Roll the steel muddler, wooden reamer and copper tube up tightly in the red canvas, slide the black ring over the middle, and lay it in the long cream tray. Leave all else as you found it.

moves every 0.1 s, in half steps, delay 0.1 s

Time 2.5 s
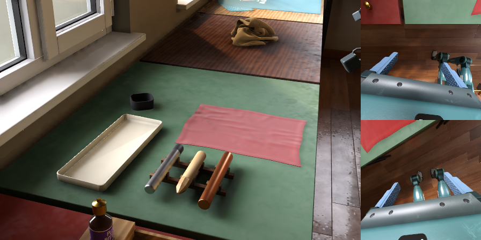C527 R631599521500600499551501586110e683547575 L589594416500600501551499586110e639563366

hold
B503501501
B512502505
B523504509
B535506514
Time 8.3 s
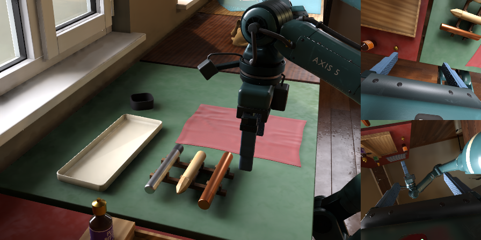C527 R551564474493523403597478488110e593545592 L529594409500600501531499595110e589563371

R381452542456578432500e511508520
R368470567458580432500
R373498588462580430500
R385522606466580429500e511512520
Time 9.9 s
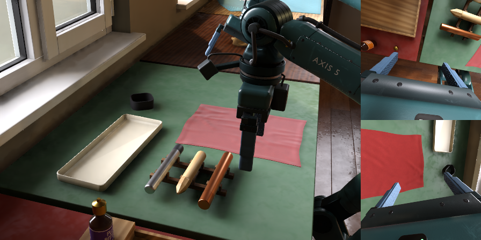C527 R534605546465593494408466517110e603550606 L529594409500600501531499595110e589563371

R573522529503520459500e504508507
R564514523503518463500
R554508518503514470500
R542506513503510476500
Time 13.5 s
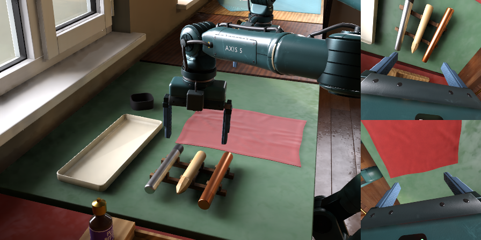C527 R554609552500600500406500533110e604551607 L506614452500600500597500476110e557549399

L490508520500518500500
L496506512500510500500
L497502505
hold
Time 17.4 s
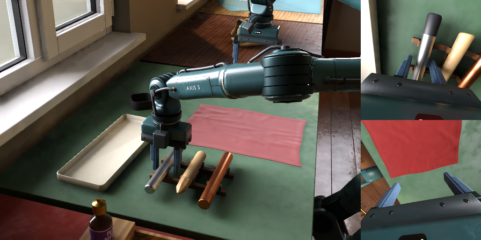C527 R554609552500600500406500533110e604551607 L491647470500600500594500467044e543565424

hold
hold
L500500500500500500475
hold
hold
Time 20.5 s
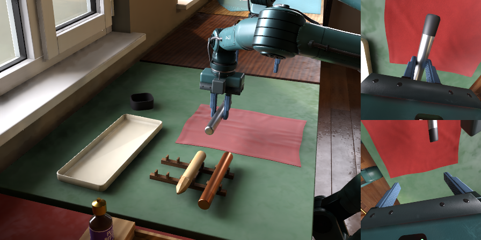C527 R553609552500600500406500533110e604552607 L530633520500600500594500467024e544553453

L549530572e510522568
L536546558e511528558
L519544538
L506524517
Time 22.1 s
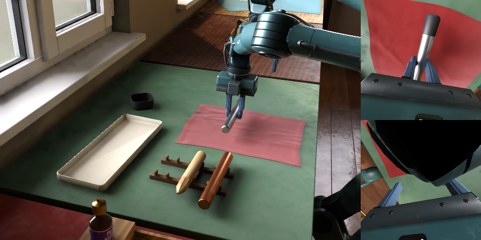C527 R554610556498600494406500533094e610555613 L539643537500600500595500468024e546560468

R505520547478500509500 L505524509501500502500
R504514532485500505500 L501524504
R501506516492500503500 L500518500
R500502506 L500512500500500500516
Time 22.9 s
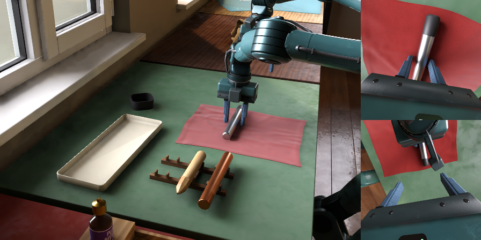C527 R555614565492598480406499533094e620560620 L540649538499600500595501468040e547563470

hold
L500484500
L499468498
L496450489
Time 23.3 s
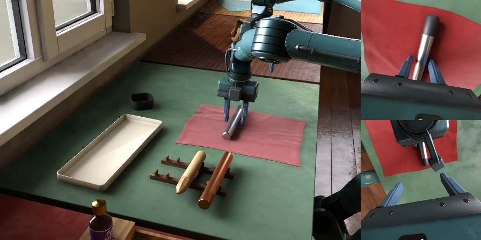C527 R555614565492598480406499533094e620560620 L540646538499600500595501468040e547562469

L494444475499500498504e494462468
L487454449e490460451
L482470428500500500506e487466429
L477484411e486476414
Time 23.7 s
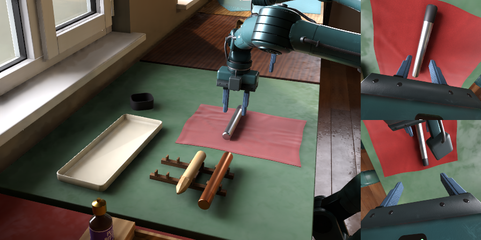C527 R555614565492598480406499533094e620560620 L538636528500600500595500468046e544554459

L475492405e490484413
L475494401e495486409
L475494401500500500504e501488409
L475494401
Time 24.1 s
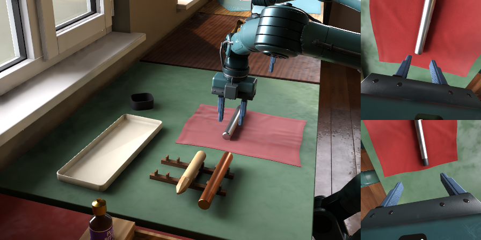C527 R555614565492598480406499533094e620560620 L533634507499600501595501468050e543550439

L476494403
L475494401
L475492401497500499505e522496415
L475492401e527494422
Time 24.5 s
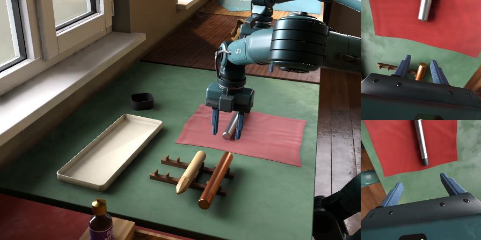C527 R555614565492598480406499533094e620560620 L528633486500600501595501468055e547550419

L475494401e531498422
L477494404
L480494414
L484496434e526526445
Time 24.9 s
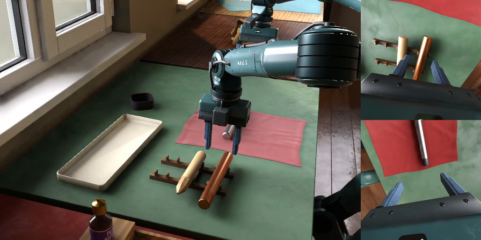C527 R555614565492598480406499533094e620560620 L523632466500600501595500468055e554551403

L490498457
L495500478
L498500494
hold
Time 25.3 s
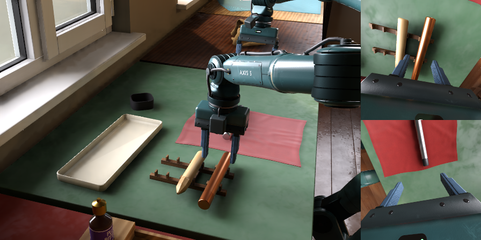C527 R555614565492598480406499533094e620560620 L522631460500600500595500468055e557554398

hold
L500508500500502500496
L500518500500502500491
L500532500500500500500
L498544501
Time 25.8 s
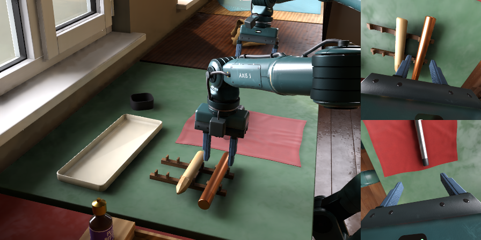C527 R555614565492598480406499533094e620560620 L522635460500600500594500467046e556555398

L500550500
L500548500
L500536500
L500524500500500500497
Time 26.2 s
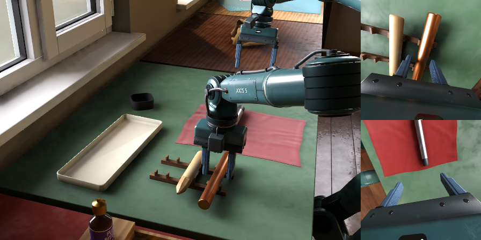C527 R555614565492598480406499533094e620560620 L522645460500600500594500467046e554559400

L500512500
L500504500
hold
L500498500500500500476
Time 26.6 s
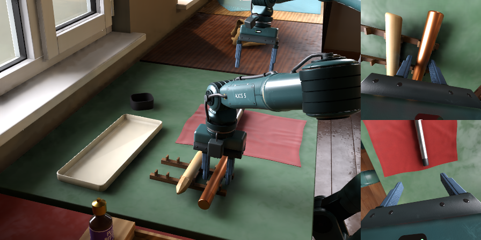C527 R555614565492598480406499533094e620560620 L522646460500600500594500467043e554560400

hold
L500500500
hold
hold
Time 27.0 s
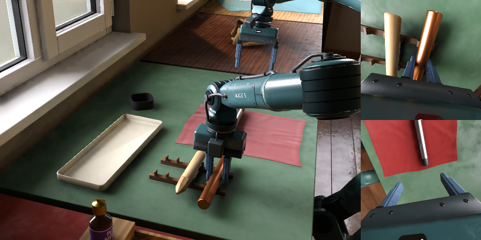C527 R555614565492598480406499533094e620560620 L522646460500600500594500467026e554560400

hold
L500484500500500500490
L501466502
L505448515e504472501
L512444530
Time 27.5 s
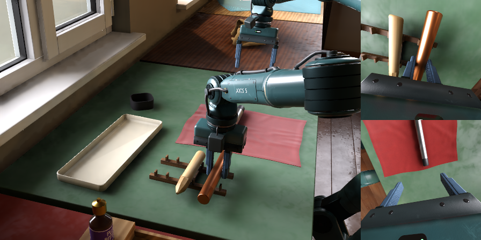C527 R555614565493598480406499533094e620560620 L522640461500600500594500467026e555557400

L523456558
L531474580
L538490595500500500500
L540496601e467488578
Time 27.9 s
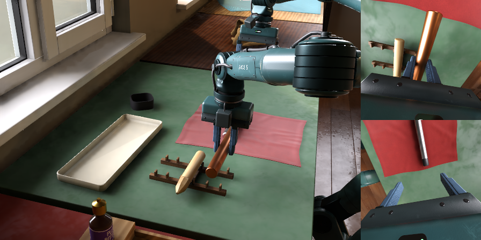C527 R555614565492598480406499533094e620560620 L528633477500600500594500467026e550554410

L539496605e470486586
L539498605e474490593
L541498604e480494593
R500502500 L540498602e487498593
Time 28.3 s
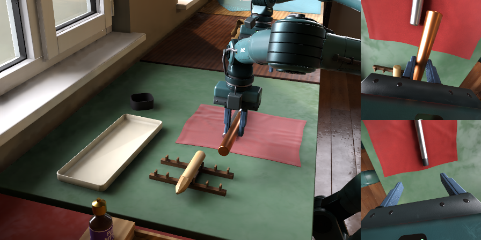C527 R555614565493598480406499533094e620560620 L536633499500600500595500467026e544551430

R499510496498500501500 L540496602e492502595
R497524492496500501500 L540500602e498502595
R496542487494500502500 L538510597
R494552483494500502500 L533524588
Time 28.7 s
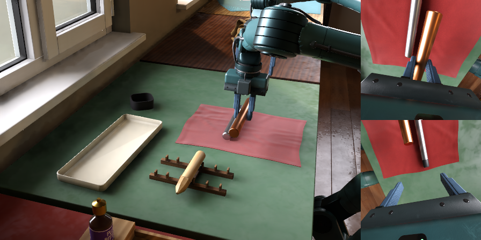C527 R554619563492597478406499533094e619563620 L545634520500600500594500467026e543553451

R495546485494500502500 L526544571
R496532489 L520556554
R498516494498500501500 L514556535
L506546519e505526528
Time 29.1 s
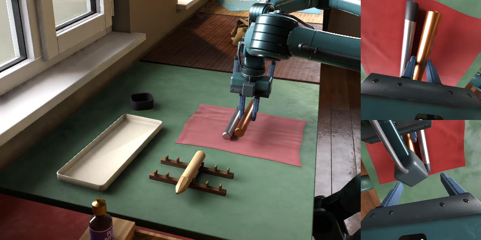C527 R554627561491597476406500533094e618567619 L549644533500600500595500467026e545561464

L502532506e503516514
L500518500501500502510e501506502
L500508500500500500509e501502502
L502502499500500500500
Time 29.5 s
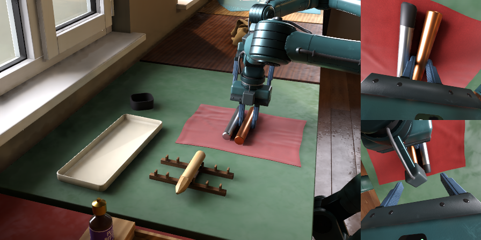C527 R554627561491597476406500533094e618567619 L549649534500600500594500467035e545563466

hold
L503500497
hold
hold
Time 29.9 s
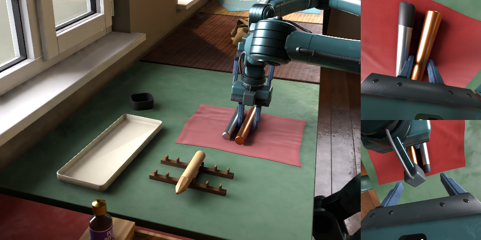C527 R554627561491597476406500533094e618566619 L550649533500600500595500467035e545563466

hold
hold
hold
L500484500
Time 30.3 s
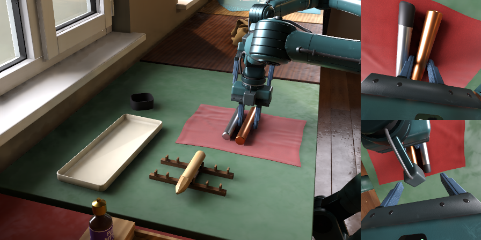C527 R554627561491597476406500533094e618566619 L550649533500600500595500467035e545563466

L499468498500500500503
L492450490502500499500
R499502498 L484444478504500499505
R496506489 L470454455504500499500
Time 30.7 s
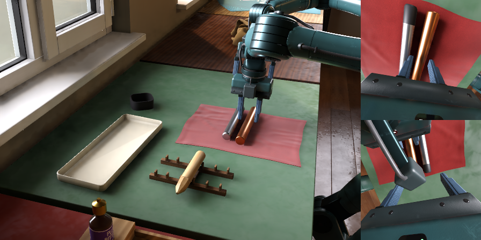C527 R553627561491597475406500533094e618566619 L548640531500600501594501467040e544558461

R492512475 L457470434506500498503e488480420
R485520454 L449484422507500496500e491488408
R478528440e451506468 L444492415509500495503e495498403
R473532431e442508460 L444494413509500497500e501504401
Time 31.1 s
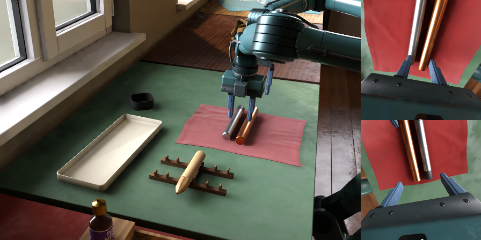C527 R550631552491597475406500533094e611568615 L538635515502600507595500467046e542555442

R472534429e444512458 L444494413508500497500e507506401
R479538435 L444494413508500497500e512508410
R483540449 L443494411507500496505e517512412
R487542468 L444494413509500495500e522510419
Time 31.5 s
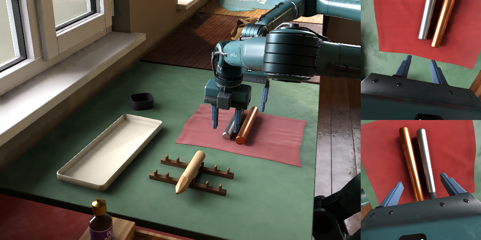C527 R545639539491597476406500533094e600571606 L526634497504599513594500467051e545557421

R495542485 L444494413509500497503
R499532496 L444492413508500497500
R500522500498500501472 L444492413508500497500
L448494418508500497500
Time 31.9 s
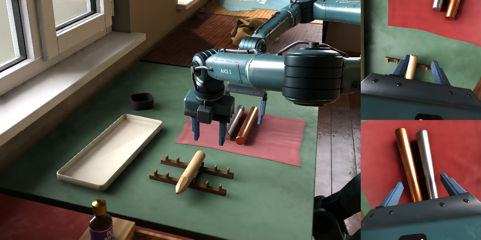C527 R545646537491596475406500533094e599575604 L514632478507598520594500467054e550560407

R500504500500500500460 L452496425508500497500e521508461
R500500500500500500467 L462496443506500498500e513504477
L475496462504500499500e505502490
L488498483
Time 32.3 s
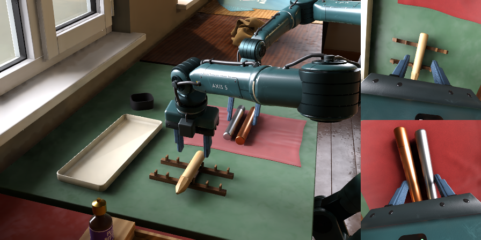C527 R545646537491596475406500533058e599575604 L506631465508597525594500467054e553561401

hold
L499500498
L500500500
hold
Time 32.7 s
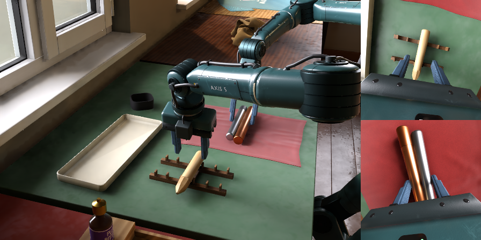C527 R545646537491596475406500533052e599575604 L506631465508597525594500467054e554561400

hold
hold
R500500500500500500513 L500508500500500500497
R501500502 L500518500500500500492
R505500515 L498532501
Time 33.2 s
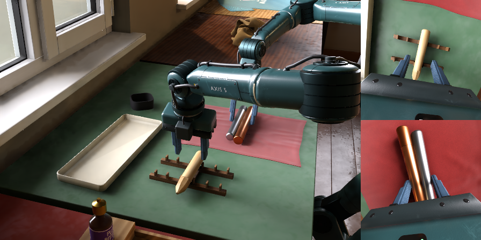C527 R545646537491596475406500533061e599575604 L506633465508597525594500467046e553562401

R511500532496500501500 L498542501
R518500555492500503500 L500546500
R525502570491500503500 L500544500
R524508566491500503500 L500536500
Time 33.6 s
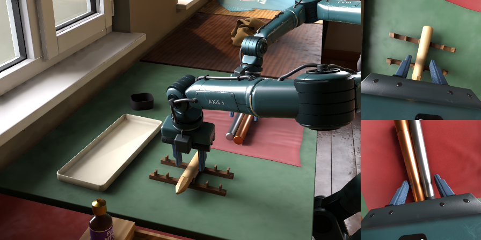C527 R548647548489595471406500533065e608576612 L506642465508597525594500467046e552566402

R518512549492500503500e544502530 L498524501500500500473
R509512527 L498512501
R503510509
hold
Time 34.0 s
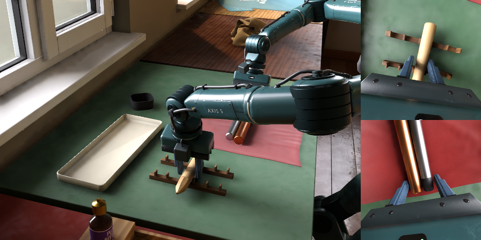C527 R551648554488594467406499533065e614577616 L506645465508597525594500467027e552568403

R501508502 L500500500
hold
hold
L500500500500500500493
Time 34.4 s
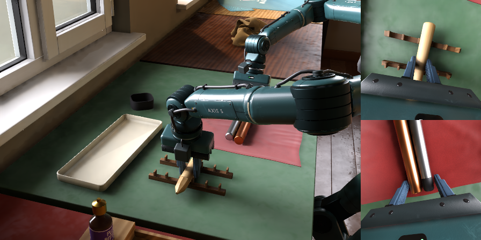C527 R551648554488594467406500533065e614577616 L506645465508597525594500467025e552568403

L500500500500500500504
hold
hold
R501506502 L500484500e500488500
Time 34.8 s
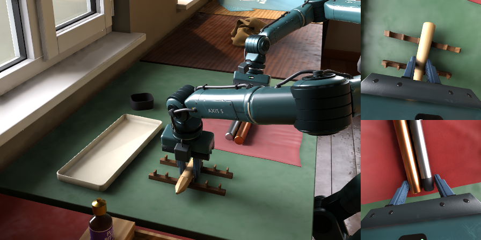C527 R551648554488594467406500533065e614577616 L506645465508597525594500467025e552568403

R501504502 L501466502e500478500
R501498502 L506446513
R501494502 L515440527
R500492500 L529452549
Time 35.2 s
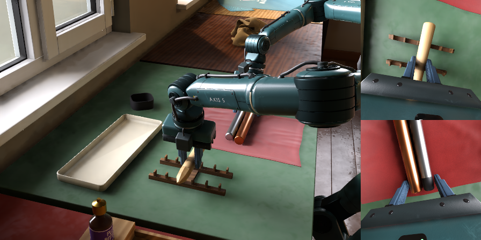C527 R551648555488594468406500533065e615576617 L507636467508597525595501467025e553563402

R500492500500500500491 L542474570
L550490587e481486538
R500498500500500500487 L552498594e478486547
R500500500 L555500596e476492554
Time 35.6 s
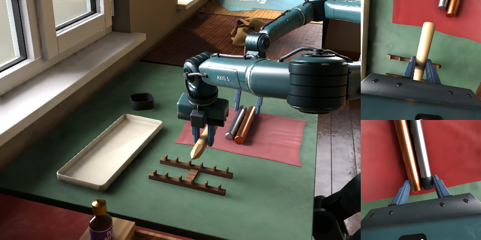C527 R551647554488594468406500533052e615576617 L517632485508597524594500467025e549560409

L555500596e477492558
L555500596e478490566
L556500597e480492572
L555500596e483496575
